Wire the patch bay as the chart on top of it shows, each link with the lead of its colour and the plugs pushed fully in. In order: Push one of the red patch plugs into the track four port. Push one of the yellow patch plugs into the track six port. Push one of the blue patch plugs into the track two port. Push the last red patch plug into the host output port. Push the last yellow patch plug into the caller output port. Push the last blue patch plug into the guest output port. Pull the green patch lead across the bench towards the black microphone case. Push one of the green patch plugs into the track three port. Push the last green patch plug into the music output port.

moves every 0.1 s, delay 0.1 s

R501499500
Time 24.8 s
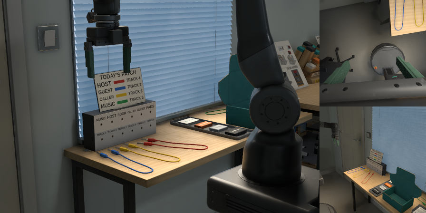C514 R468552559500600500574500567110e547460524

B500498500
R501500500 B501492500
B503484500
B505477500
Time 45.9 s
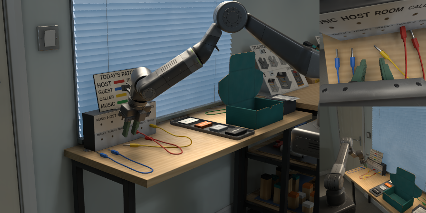C514 R469624650475593528574499567030e559518623

R484499468
R491499481
R496499492
hold
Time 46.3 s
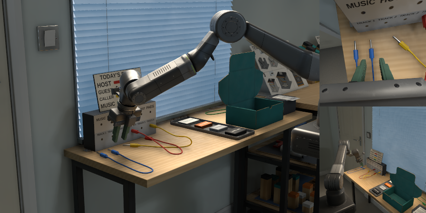C514 R464624641475593528575500567030e558522618

R501498500
hold
hold
R501500500
R500507502
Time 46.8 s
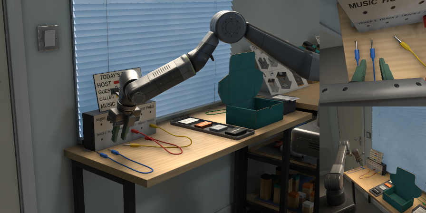C514 R464624640475593528575500567030e557523617

R497515505500501501500
R494524508
R493529509
R495523508500500500500
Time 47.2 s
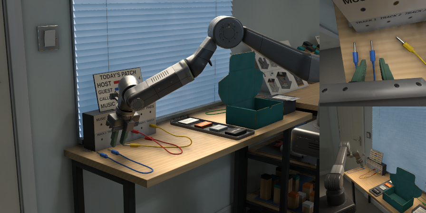C514 R462631642475593528575500566030e555528618

R497513505
R499505502
hold
R501499500500500500470
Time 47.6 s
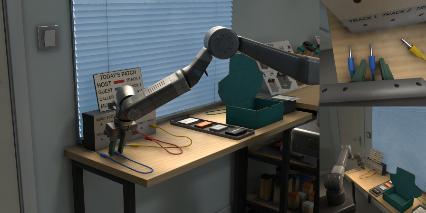C514 R460638645475593528575500566030e553535619

hold
hold
hold
hold
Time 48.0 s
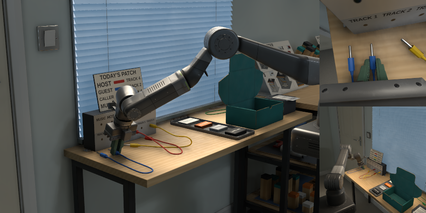C514 R460638645475593528575500566013e553536619

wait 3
R502493499
R504486499
R511478505500497500500
R518477513500495500500
